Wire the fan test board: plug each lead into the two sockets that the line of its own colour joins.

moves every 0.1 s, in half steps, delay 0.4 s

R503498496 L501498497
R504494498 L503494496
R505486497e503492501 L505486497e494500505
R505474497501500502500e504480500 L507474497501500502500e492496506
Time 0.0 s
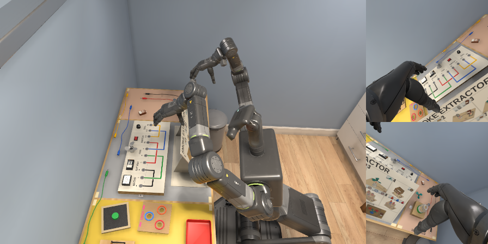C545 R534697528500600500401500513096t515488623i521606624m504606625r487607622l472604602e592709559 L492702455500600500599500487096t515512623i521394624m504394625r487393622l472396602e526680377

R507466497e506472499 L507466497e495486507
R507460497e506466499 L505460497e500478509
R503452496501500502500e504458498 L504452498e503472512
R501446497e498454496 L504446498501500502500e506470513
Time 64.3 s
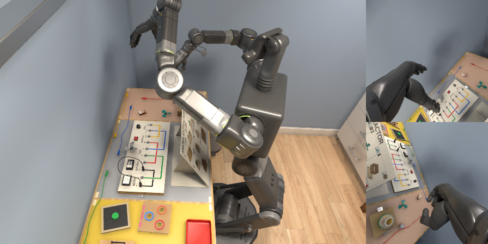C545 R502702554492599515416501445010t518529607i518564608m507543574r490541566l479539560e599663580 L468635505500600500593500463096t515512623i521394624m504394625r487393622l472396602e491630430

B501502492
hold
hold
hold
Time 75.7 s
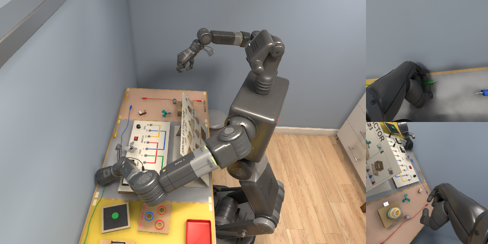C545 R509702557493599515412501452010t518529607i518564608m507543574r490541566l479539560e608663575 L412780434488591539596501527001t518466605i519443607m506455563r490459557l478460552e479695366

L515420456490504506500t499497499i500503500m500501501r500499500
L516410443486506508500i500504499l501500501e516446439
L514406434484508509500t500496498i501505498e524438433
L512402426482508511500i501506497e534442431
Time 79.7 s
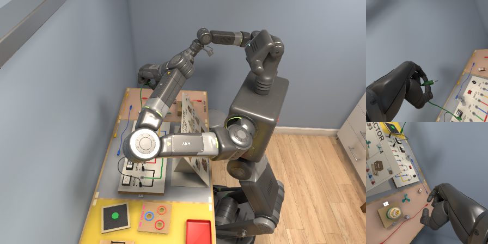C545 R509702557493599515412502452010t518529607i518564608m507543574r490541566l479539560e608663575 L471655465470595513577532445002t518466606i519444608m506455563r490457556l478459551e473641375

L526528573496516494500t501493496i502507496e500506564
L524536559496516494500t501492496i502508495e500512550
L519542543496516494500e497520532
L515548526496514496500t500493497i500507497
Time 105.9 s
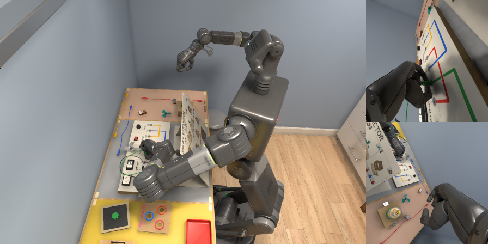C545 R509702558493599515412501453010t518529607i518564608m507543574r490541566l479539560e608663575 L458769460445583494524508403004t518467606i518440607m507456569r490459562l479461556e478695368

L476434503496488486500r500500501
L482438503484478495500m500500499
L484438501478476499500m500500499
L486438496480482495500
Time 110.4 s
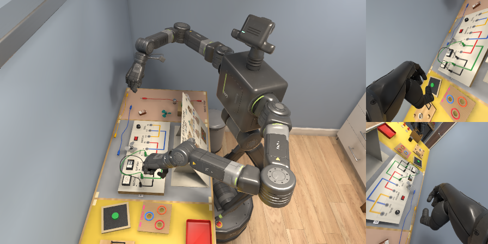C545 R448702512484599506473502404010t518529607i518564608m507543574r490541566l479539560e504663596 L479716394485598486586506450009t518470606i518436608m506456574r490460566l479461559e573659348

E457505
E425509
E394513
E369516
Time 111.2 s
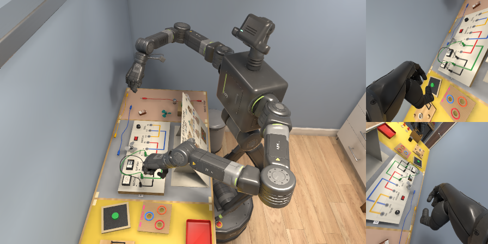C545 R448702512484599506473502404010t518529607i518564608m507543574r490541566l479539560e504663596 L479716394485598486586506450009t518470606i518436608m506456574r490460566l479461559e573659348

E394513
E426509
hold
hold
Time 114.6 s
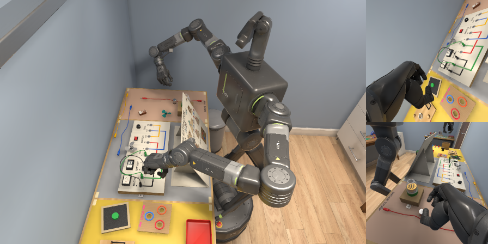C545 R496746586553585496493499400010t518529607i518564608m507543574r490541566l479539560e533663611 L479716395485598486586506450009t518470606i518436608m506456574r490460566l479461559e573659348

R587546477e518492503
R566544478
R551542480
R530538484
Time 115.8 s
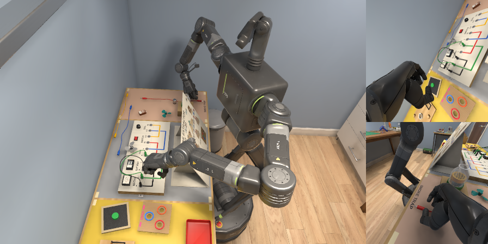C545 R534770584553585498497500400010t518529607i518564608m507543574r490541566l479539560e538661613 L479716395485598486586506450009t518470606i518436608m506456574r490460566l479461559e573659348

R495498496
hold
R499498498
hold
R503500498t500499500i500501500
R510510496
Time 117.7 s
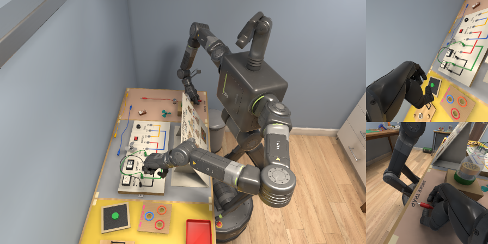C545 R538780582553585498496500400011t518529606i518565608m507544574r490541566l479539560e531667610 L479716395485598486586506450009t518470606i518436608m506456574r490460566l479461559e573659348

hold
R500502500i501495500
Ri501495500
Rt499501500
Ri499500500
Rt499501499i500497499m500500499l500500499
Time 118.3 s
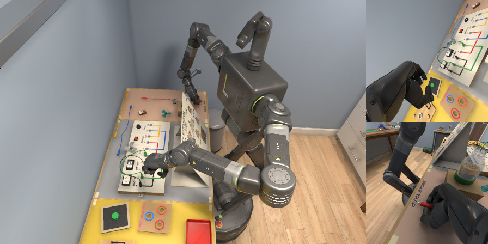C545 R538780582553585498496500400004t518533606i518561608m507544574r490541566l479539560e530667610 L479716395485598486586506450009t518470606i518436608m506456574r490460566l479461559e573659348

Rt500505497i501494497m500500497r500500497l500500497
Rt500507496i501492496
Rm500500497r500500497l501500497
Ri501493497m500500497r500500497l501501498
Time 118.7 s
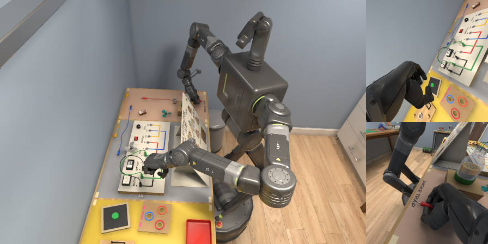C545 R538780582553585498496500400003t518534606i518558608m507544574r490541566l479539560e530667610 L479716395485598486586506450009t518470606i518436608m506456574r490460566l479461559e573659348

Rt501507498m500500497l501501498
Rm500500497r500500497l500500498
Rm500500497r500500497l500500498
R499496498
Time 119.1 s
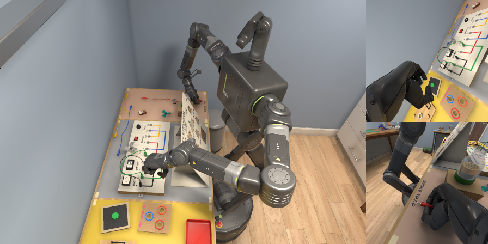C545 R538780582553585498496500400001t518535605i519557607m507544570r490541562l479539556e530667610 L479716395485598486586506450009t518470606i518436608m506456574r490460566l479461559e573659348

R495482503m500500497r500501497l500501498
R487464506499502498500t500505498m500500497l500501498
R476446510497502499500t500503499i501496498
R466436514498502501500t500502499m500501499r499501499l500501499
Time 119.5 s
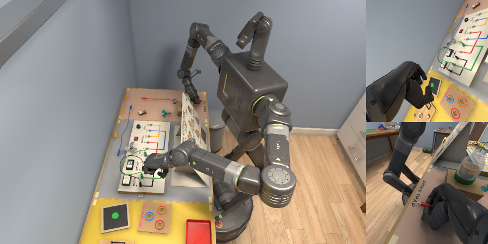C545 R538780582553585498496500400000t518535606i518557608m507544567r490541559l479540554e531667610 L479716395485598486586506450009t518470606i518436608m506456574r490460566l479461559e573659348

R453428519497502502500r499501500
R442424520495504503500t501503498
R430420520494504501500t501504498i501495498r500501500
R423416519495504503500t501505497i501494497m500500499r500501499
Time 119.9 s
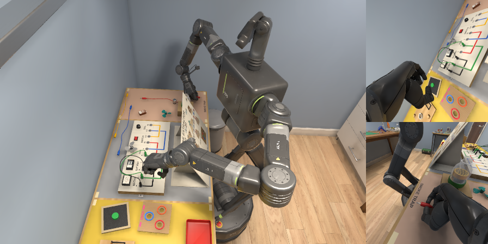C545 R533770585552585496495499400001t517534606i519557608m507544564r490542557l478541552e538662612 L479716395485598486586506450009t518470606i518436608m506456574r490460566l479461559e573659348

R413414516495506503500t500506497
R407412510495506503500i501493496
R399412504494506506500t500507497
R397414500494506506500t501507497
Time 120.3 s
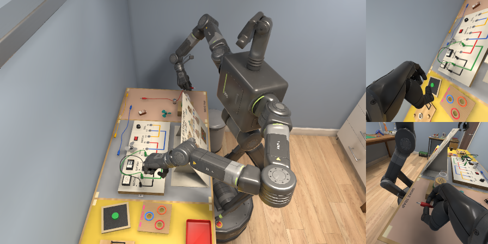C545 R519753589550586491492495400002t518534606i519557608m507545564r490543557l478542551e543657613 L479716395485598486586506450009t518470606i518436608m506456574r490460566l479461559e573659348

R393416493495506508500
R395418490496508509500
R399420485496508509500
R405422483496508509500
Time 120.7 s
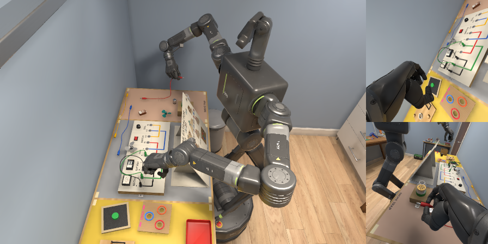C545 R498735591546588486488490401001t517535606i519557608m507545563r490543556l478542551e541659613 L479716395485598486586506450009t518470606i518436608m506456574r490460566l479461559e573659348

R415424480498508513500
R424426479499508514500
R436426476501508513500t501505498i501494497
R449428475501508513500
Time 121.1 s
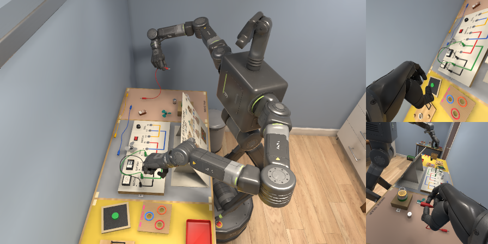C545 R475718589539590481483487402001t517535606i519557608m507545563r490543556l478542551e531663611 L479716395485598486586506450009t518470606i518436608m506456574r490460566l479461559e573659348

R465432474504508514500t501502499i501497498
R477434470504508514500m500500501
R489436467505508516500r500500501l501500501
R500438465507508515500i500496498m500500502
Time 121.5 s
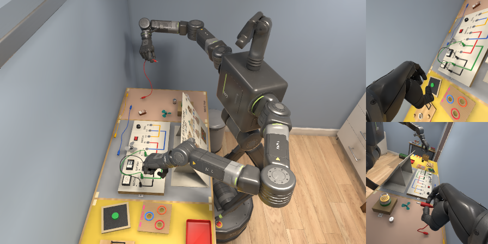C545 R461702584529594479478485404001t518535606i519557608m507545563r490543556l478542551e524665608 L479716395485598486586506450009t518470606i518436608m506456574r490460566l479461559e573659348

R511442460507508512500
R518446456509506511500
R525450449509506511500
R530452442511506510500
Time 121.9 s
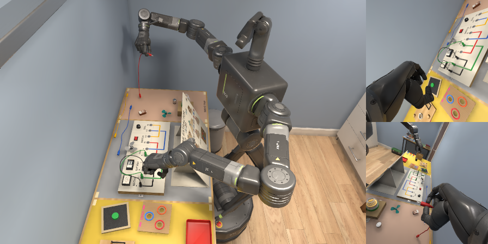C545 R457689578517597482474486404002t518534606i519557608m507545564r490543557l479542552e526663609 L479716395485598486586506450009t518470606i518436608m506456574r490460566l479461559e573659348

R537456435512506509500
R541460430513506506500
R543466424514506503500
R546470418515504502500t500503499r500499500l500499500
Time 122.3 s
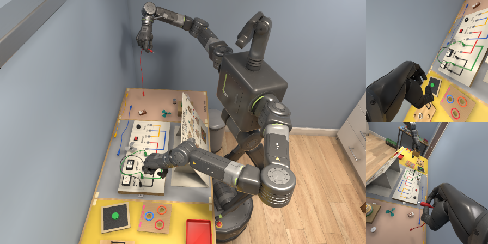C545 R461679568509599488471491405002t518534606i518557608m507545565r490543557l479542552e530662610 L479716395485598486586506450009t518470606i518436608m506456574r490460566l479461559e573659348

R546478418516504499500i501495498m500500499
R546484418517504497500t500505498i501494497r500500499l500500499
R545490416516504495500
R541498418517504494500t500506497i501493496m500500499e439492469 Le501500502
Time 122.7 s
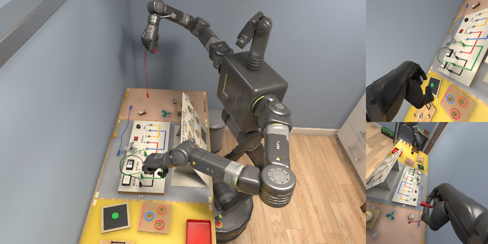C545 R470671552505600499467501406002t518534606i518557608m507545565r490543558l479542552e529662610 L479716395485598486586506450009t518470606i518436608m506456574r490460566l479461559e573659348

R540506419518504491500t501507497r500501499e437484463
R536512424516504492500t500506497i501494497e434486458
R530522430516504492500t501507497
R525530430515506491500t501506498
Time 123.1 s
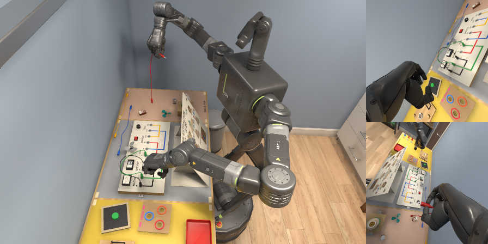C545 R480670535508599512464514408002t518534606i519556608m507545564r490542557l478542551e518661605 L479716395485598486586506450009t518470606i518436608m506456574r490460566l479461559e573659348

R519538432515506491500t501505498m500501499
R510544435514506492500t501502499i501497498
R501552433511508495500t500502499m500500501
R494558433510508496500r500499501l500500501
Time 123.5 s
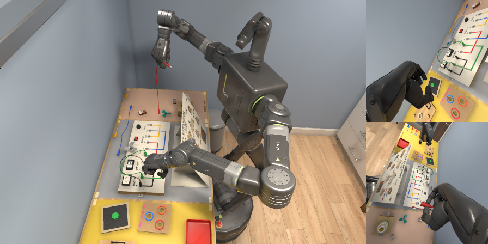C545 R486674520514596524463528412001t518534606i519556608m507545563r490543556l478542551e504659595 L479716395485598486586506450009t518470606i518436608m506456574r490460566l479461559e573659348

R484564432508508498500t500503499
R471570431507508500500t500504498i500495498
R460576428505510504500i501494497r500501499
R452580426502510508500t501506497m500500499l500500499e466522437
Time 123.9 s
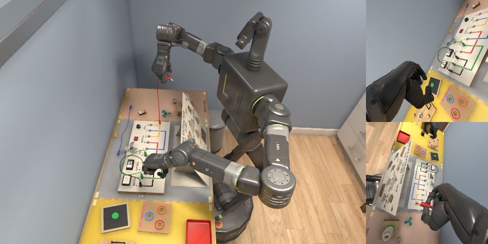C545 R487685506520592533460538417002t518534606i519557608m507545564r490543556l478542551e492660583 L479716394485598486586506450009t518470606i518436608m506456574r490460566l479461559e573659348

R447582425498510513500i501493496e471528438
R439584425497510518500t501507497i501493496e475534440
R439584427496512521500
R439586427496512524500
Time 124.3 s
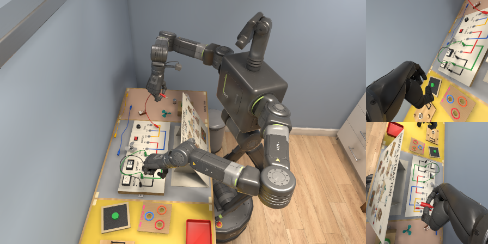C545 R479701490521591536453542422002t517534606i519557608m507545564r490543557l478542552e483665569 L479716394485598486586506450009t518470606i518436608m506456574r490460566l479461559e573659348

R442588432495512526500
R448584438494512529500
R458582446496514531500
R468580452497514533500
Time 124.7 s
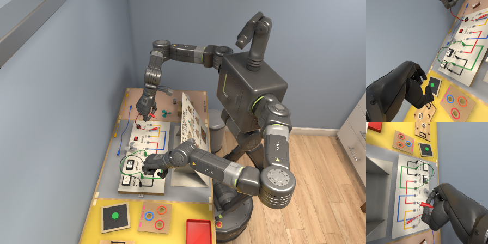C545 R465720474512594533442534426001t518534606i519556608m507545563r490543556l478542551e478673555 L479717394485598486586506450009t518470606i518436608m506456574r490460566l479461559e573659348

R480576460498514532500e503540451
R489570467498514532500
R497564476499514529500
R504560483500512526500
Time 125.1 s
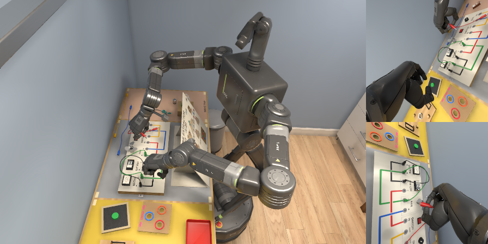C545 R456739461495595531430519431001t518534606i519556608m507545563r490543556l478542551e477683543 L479717394485598486586506450009t518470606i518436608m506456574r490460566l479461559e573659348

R507554489499510522500t501506498i501494497
R509548492500510519500t501503499i501496498
R509542495501508513500t501502499i501497499
R506536499501504509500t500503499i501496499m500500501r500499501l501500501e508518483
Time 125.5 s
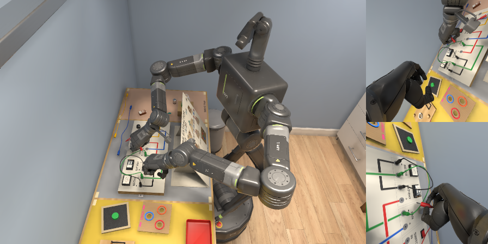C545 R454753455479592532421503439001t518534606i519556608m507545563r490543556l478542551e479692533 L479717394485598487586506450009t518470606i518436608m506456574r490460566l479461559e573659348

R504520502
Ri500495498m500500502
R502498503
hold
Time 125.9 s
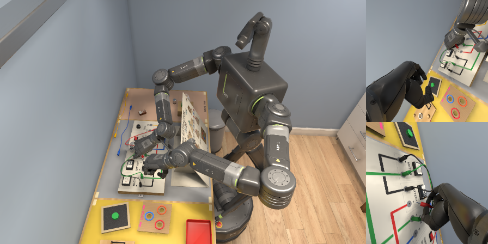C545 R455763453471590534418495443002t518534606i519557608m507545563r490543556l478542551e482698528 L479717394485598487586506450009t518470606i518436608m506456574r490460566l479461559e573659348

hold
R501498502
R502498503
R503498505
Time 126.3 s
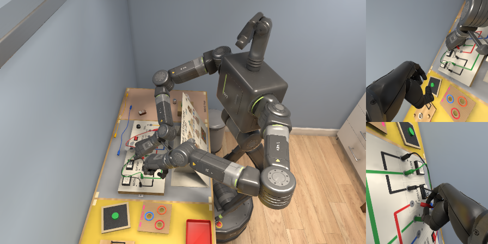C545 R455764453471590533418495443002t517534607i518556608m507545565r490542557l478542552e482699528 L479716394485598487586506450009t518470606i518436608m506456574r490460566l479461559e573659348

hold
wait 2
R499506506
R495512508
R495510508
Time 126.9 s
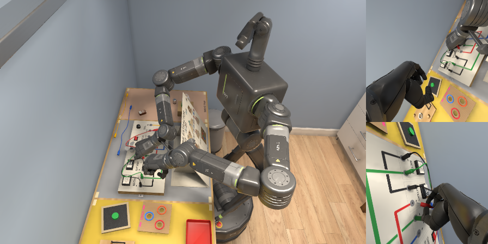C545 R456764454471590533418495443002t517534607i518556608m507545565r490542557l478542552e482699528 L479717394485598487586506450009t518470606i518436608m506456574r490460566l479461559e573659348

hold
hold
hold
hold
R500502500t501505498
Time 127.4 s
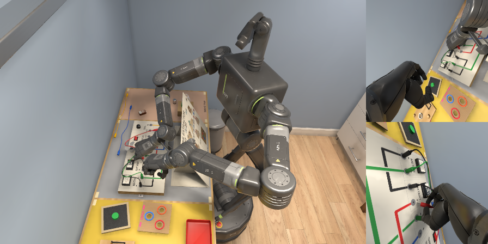C545 R455766455471590534418495443002t517534607i518556608m507545565r490542557l478542552e482699528 L479717394485598487586506450009t518470606i518436608m506456574r490460566l479461559e573659348

R499506498
R499510498
R500510500
R506506501
R507502500
R508502498m500500499
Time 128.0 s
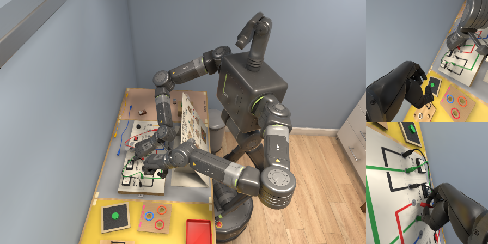C545 R454767454471590533418495443002t517534606i518556608m507545565r490542557l478542552e483700528 L479717394485598487586506450009t518470606i518436608m506456574r490460566l479461559e573659348

R510502496i501494497
R510500496t501506497i501493496r499501499l500500499
R509498495t501507497m500500499
R510496494t501508497i502492496
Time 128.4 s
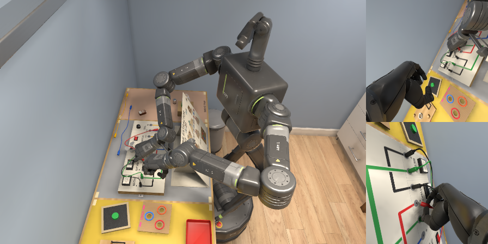C545 R455768454471590533418494443002t517534606i518556608m507545565r490542557l478542552e483701527 L479716394485598487586506450009t518470606i518436608m506456574r490460566l479461559e573659348

R509496495t501509496i502491495m500500499
R507498493t501506498i501494497r500500499
R507498493t501505498
R505500497t501504498i500495498
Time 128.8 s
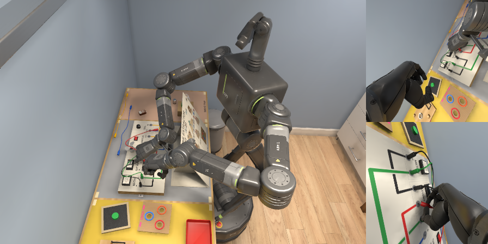C545 R457768452471590533418495443001t517534606i519556608m507545564r490543556l478542551e483702526 L479717394485598487586506450009t518470606i518436608m506456574r490460566l479461559e573659348

R503504501r500500501
R501506502m500500501l501500501
hold
R499502503t501506498i501494497
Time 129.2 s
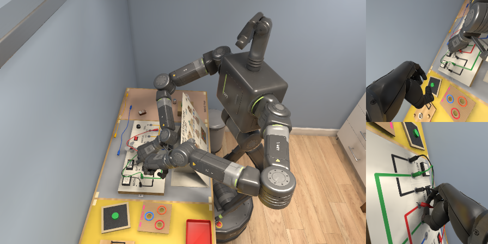C545 R458768450471590533418495443002t517534606i519556608m507545563r490543556l478541551e484702524 L479717394485598487586506450009t518470606i518436608m506456574r490460566l479461559e573659348

Rr500500499
R502500503t501507497i501493496m500500499l500500499
Rt502508496i502492495
Rt502509496i502491495
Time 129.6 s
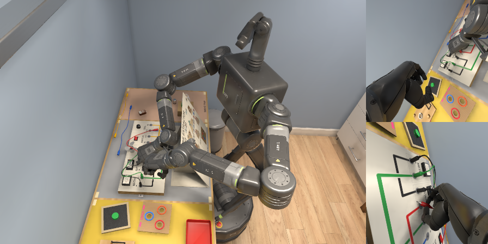C545 R458769450471590533418495443002t517534606i518556608m507545564r490543557l479541552e484703524 L479717394485598487586506450009t518470606i518436608m506456574r490460566l479461559e573659348

hold
Rt501509496
hold
R499496503499500498500
